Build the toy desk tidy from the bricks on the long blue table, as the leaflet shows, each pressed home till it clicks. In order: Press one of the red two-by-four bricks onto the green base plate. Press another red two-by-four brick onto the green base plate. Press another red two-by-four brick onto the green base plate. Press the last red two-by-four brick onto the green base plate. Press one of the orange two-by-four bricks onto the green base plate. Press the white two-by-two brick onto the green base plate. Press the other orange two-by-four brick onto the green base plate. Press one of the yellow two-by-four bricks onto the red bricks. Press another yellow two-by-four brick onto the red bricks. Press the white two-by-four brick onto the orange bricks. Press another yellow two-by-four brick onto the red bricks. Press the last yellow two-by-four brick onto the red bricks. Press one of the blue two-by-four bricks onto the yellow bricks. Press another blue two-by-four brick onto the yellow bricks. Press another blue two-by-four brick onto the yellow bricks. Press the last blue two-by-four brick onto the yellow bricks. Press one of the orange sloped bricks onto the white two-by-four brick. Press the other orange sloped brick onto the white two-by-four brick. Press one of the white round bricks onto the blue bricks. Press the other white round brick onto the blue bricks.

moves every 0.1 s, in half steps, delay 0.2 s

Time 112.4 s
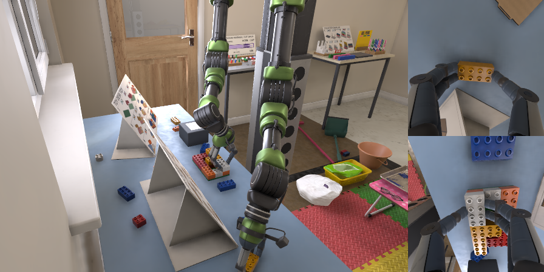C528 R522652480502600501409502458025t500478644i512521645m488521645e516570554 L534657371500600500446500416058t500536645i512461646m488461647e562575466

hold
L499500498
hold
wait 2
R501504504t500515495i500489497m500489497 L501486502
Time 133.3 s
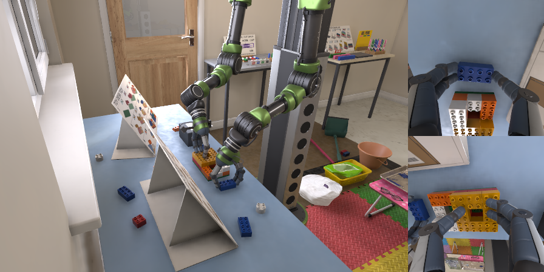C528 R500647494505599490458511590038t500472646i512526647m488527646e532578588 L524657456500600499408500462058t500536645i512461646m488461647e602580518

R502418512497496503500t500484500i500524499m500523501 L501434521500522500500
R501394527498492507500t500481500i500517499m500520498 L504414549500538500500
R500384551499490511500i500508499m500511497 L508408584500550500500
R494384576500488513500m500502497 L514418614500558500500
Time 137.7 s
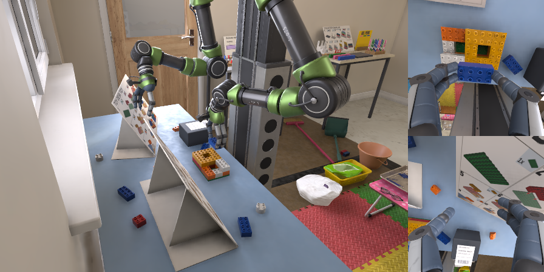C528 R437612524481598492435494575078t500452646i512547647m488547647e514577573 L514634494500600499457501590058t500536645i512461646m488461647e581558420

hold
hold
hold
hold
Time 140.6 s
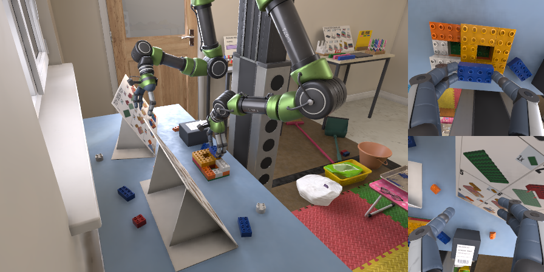C528 R437612524481598492435494575078t500452646i512547647m488547647e514577573 L514644495500600499457501590058t500536645i512461646m488461647e580560422

L498512501
L500516500500500500500
L500520500
L500526500
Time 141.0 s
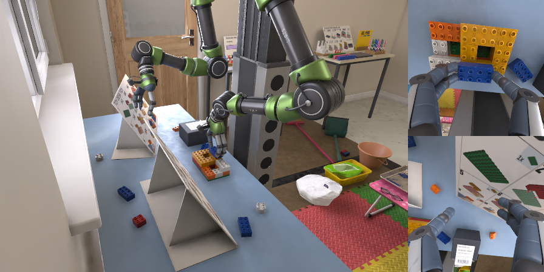C528 R437612524481598492435494575078t500452646i512547647m488547647e514577573 L514645495500600498456502590058t500536645i512461646m488461647e579561422

L500532500t500478495i500521496m500520496
L502530499t500478495i500520497m500520497
L502526499
hold
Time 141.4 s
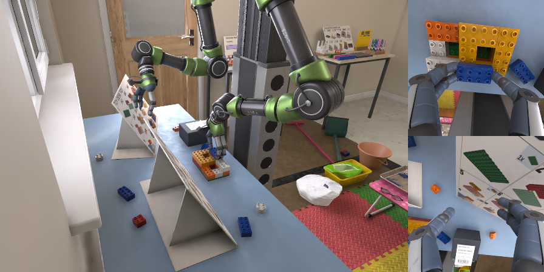C528 R438612524481598492435494575078t500452646i512547647m488547647e514577573 L514647495500600498456502590057t500535644i512460646m488460646e579561423

hold
R500492468496520493500 L501508497t500484497i500516499m500516499
R501482434490540484500 L501494497t500495499i500506500m500506500
R499466397489560474500 L501490497t500501500i500499500m500499500
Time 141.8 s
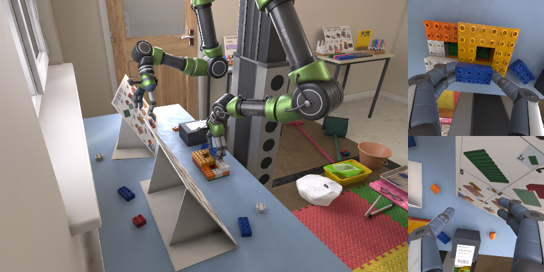C528 R438612524481598492435494575078t500452646i512547647m488547647e514577573 L514647495500600498456502590057t500534644i512460646m488459646e578561423

R497456379489568468500 L502488499t500502500i500498500m500498500
R491460363488562453500 L500472500t500502500i500497500m500497500
R488468358486552446500 L497454497500498500500t500497501i500503500m500503500
R489466362491550455500 L481444477497482499500t500487499i500511500m500511500
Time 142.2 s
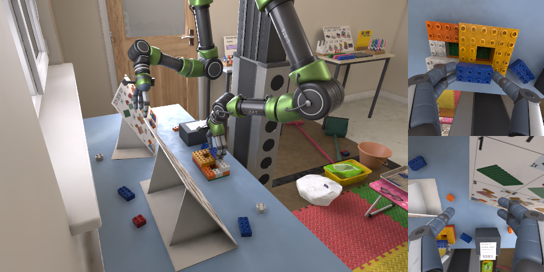C528 R437608511490599492458503591078t500452646i512547647m488547647e506579573 L514646495500600498456502590062t500537644i512458646m488458646e579561423

R495460367500550477500 L464444451493464498500t500479496i500518498m500518498
R503466368508538512500 L453444419487446492500t500499501i500502500m500502500
R512484367510518537500 L452442396480436486500t500505502i500500501m500500501
R512522375510492541500 L463442379473438469500t500510503i500499501m500499501
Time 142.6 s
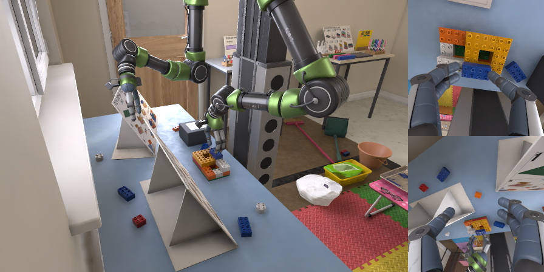C528 R436602487512598487491514599078t500452646i512547647m488547647e490581563 L511638492501600497449503586043t500526643i512466646m488466646e585559426

R509560389508472531500 L475444371472442455500
R500590407508460518500 L483442370478448442500m500503500
R496608421507456508500 L486440374487450437500
R494610432507456502500 L488440377500450443500
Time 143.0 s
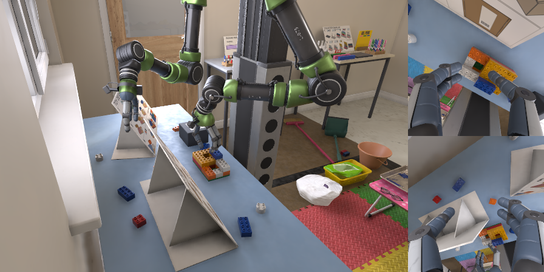C528 R438603466493600494491506599078t500452646i512547647m488547647e484580554 L505629473518598487424522562047t500531645i512468646m488467646e593563455

R493610443506456498500 L493448380509446457500
R495604449505456496500 L500458382516444473500
R495604455504458494500 L515474383521444493500
R492602458506458492500 L528490385522444507500
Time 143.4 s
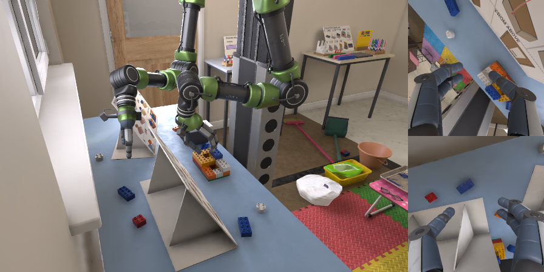C528 R437621453492600497466500594078t500452646i512547647m488547647e479578545 L504619452550586496421548537046t500532645i512469646m488469646e571574475

R490596465505460490500 L544508388516446522500
R490582472503464490500 L559528393510452535500
R493564479502472493500 L571546400500460544500
R496538489 L583566410488470551500
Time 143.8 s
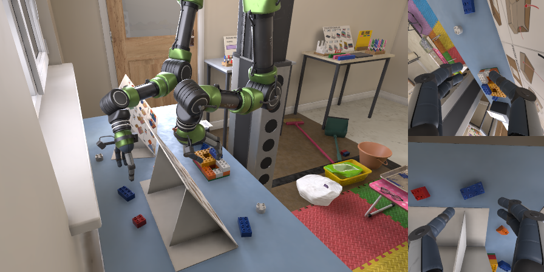C528 R435639446497600500444499583078t500452646i512547647m488547647e472574534 L507616433546585524411544515046t500532645i512469646m488469646e553578481

L590580418474480549500
L596590427460490543500
L594588434454496533500
L582576449454500520500
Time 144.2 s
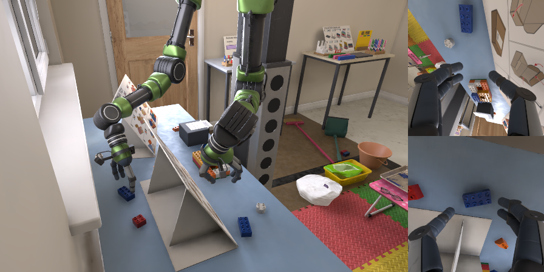C528 R434648443500600500434500576078t500452646i512547647m488547647e467570527 L519626417516595528402518495046t500532645i512469646m488469646e542578487

L565558463463502509500
L540534480
hold
hold
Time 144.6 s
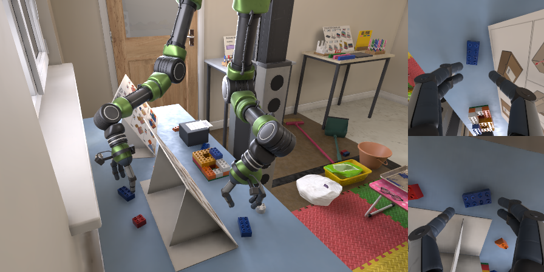C528 R434648443500600500434500576078t500452646i512547647m488547647e467570527 L533640407500600505400500492046t500532645i512469646m488469646e532577489

hold
L501500502498500501500
hold
hold
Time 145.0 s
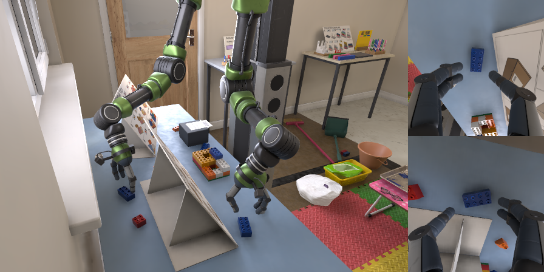C528 R434648443500600500434500576078t500452646i512547647m488547647e467570527 L536642405500600501400500492046t500532645i512469646m488469646e531577489

R496522499500488506500t500501500i500498500m500499500
R494544500500478513500t500503500i500497500m500497500
R494556500500480513500t500511499i500492500m500491500
R496548499498488507500t500502500i500498500m500498500
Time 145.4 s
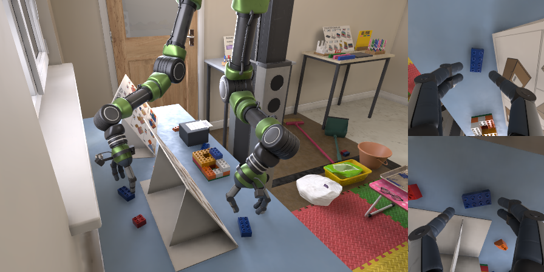C528 R434649443498600500432499573077t500452646i512546647m488547647e467570527 L536642405500600500400500492046t500532645i512469646m488469646e531577490

R498530501499496503500t500511499i500491500m500491500
R501514502t500497500i500502500m500502500 L501498502
Ri500502500
Rt500504500i500497500m500497500
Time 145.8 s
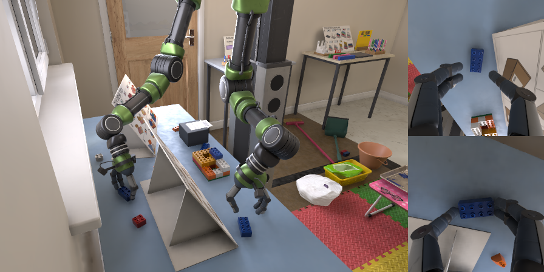C528 R433657442494600500427496568063t500460645i512540647m488540647e465568523 L536642405500600500400500492046t500532645i512469646m488469646e531577490

R501498502t500516498i500488499m500488499
Rt500525495i500481497m500481497
Rt500502500i500498500m500498500
Rt500510499i500491499m500491499
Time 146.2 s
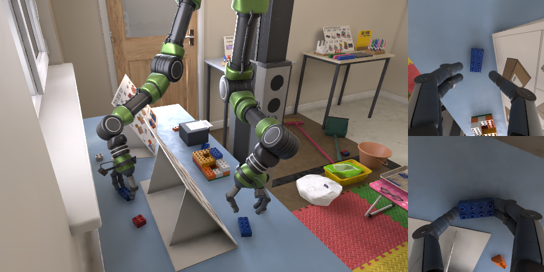C528 R433658442494600500427496568059t500463645i512539647m488539647e465568523 L536642405500600500400500492046t500532645i512469646m488469646e531577490

Rt500519496i500484497m500484497
Rt500524494i500481497m500481497
hold
Rt500524494i500480497m500480497
hold
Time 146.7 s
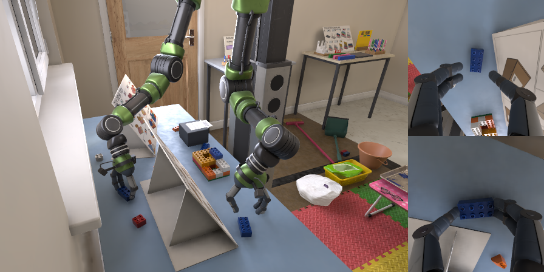C528 R433657442494600500427496568058t500463645i512538646m488538646e465568523 L536642405500600500400500492046t500532645i512469646m488469646e531577490

hold
R501494502 L501494502
R501482502e500482500 L501480502e500482500
R501462502e500464500 L501462502e500464500
R501444502e500450500 L501446502e500448500
R501436504e501448504 L501438502e500446500
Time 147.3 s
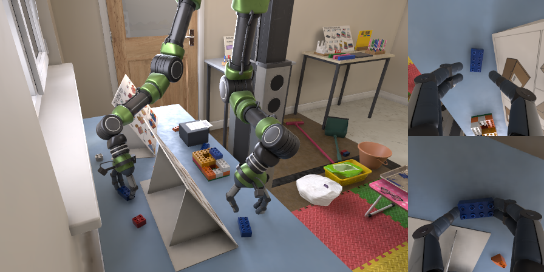C528 R433657442494600500427496568058t500464645i512538647m488538647e465567523 L536641405500600500400500492046t500532645i512469646m488469646e531577490

R501438504e501448504 L501438502e500446500
R501448502e499446498 L501446502e500446500
R501464502e496450493 L501464504e502454499
hold
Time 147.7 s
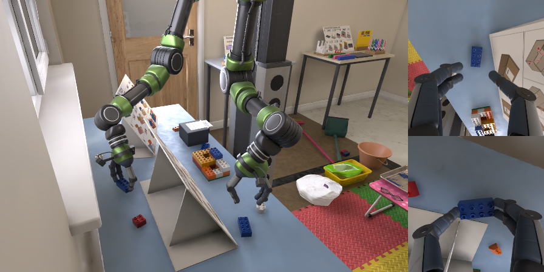C528 R433647442494600500427496568058t500464645i512538647m488538647e466559523 L535631405500600500400500492046t500532645i512469646m488469646e531568490

hold
hold
hold
hold
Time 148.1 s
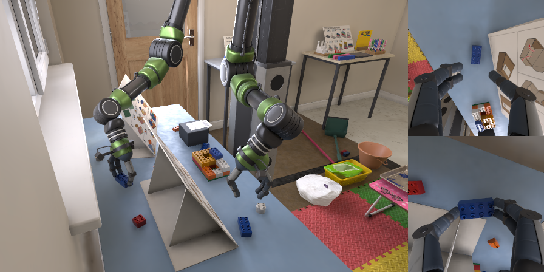C528 R433643442494600500427496568058t500464645i512538647m488538647e465553523 L536627405500600500400500492046t500532645i512469646m488469646e531562490

R502494506500502500500
R500478523499514503500
R500458549500528506500
R496436582498544507500
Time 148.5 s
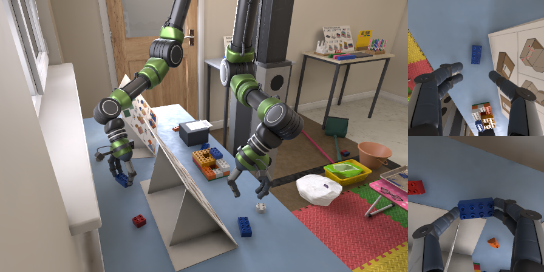C528 R433642443494600500427496569058t500464645i512538647m488538647e465553523 L536627405500600500400500492046t500532645i512469646m488469646e531562490

R494422606498556505500
R491416623496560499500
R493418629496558493500 L501498502
R504426634494548487500
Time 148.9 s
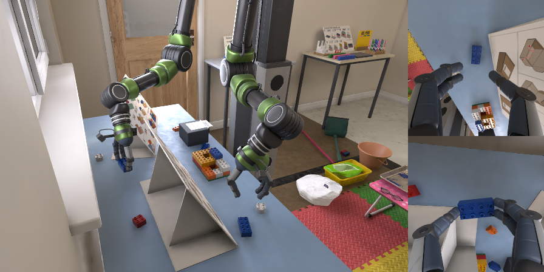C528 R432632456491600501447495585058t500464645i512538647m488538647e474561538 L536627405500600500400500492046t500532645i512469646m488469646e531562490

R519436635493532486500
R548452627495506485500
R576468618498478488500
R604488600502446493500
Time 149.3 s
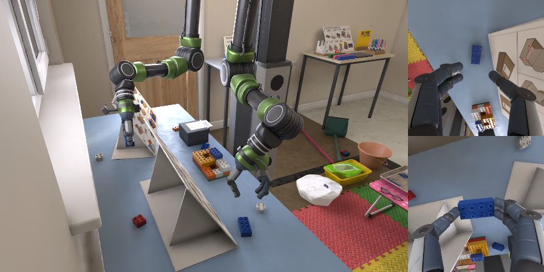C528 R433620478498600498470501595058t500464645i512538647m488538647e485566558 L535627405500600500400500492046t500532645i512469646m488469646e531562490

R621506583504422499500
R630522565505404502500
R634532553505396502500
R636538546504394501500
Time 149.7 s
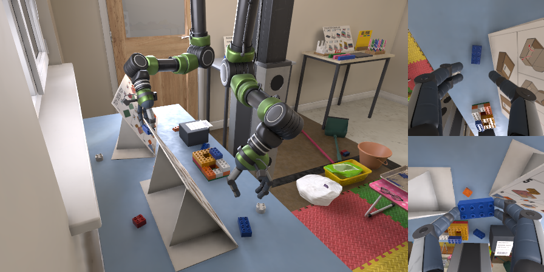C528 R450618494501600498443502582058t500464645i512538647m488538647e497566571 L536627405500600500400500492046t500532645i512469646m488469646e531562490

R638542539504396499500
R642546532499398498500
R642550526497400499500
R642558521494402500500
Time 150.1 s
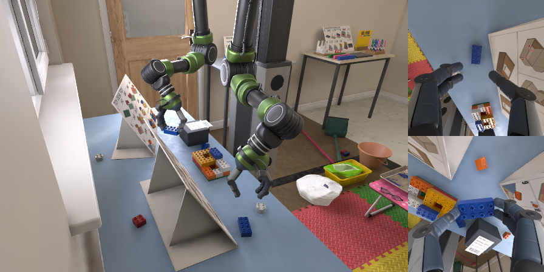C528 R473624502500600501407499536058t500464645i512538647m488538647e501564580 L536627405500600500400500492046t500532645i512469646m488469646e531562490

R637560517494404502500
R619558514492416503500
R594550510493430504500
R559546505494456502500
